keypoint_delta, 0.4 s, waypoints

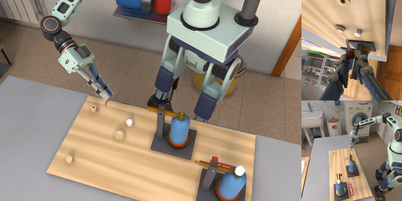R -146 710 583, 65 47 -60, 43 42 80, 14. Camera 1687, 0 79 61, 100 0 0

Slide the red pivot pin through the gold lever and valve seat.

R571470482509514519481523503
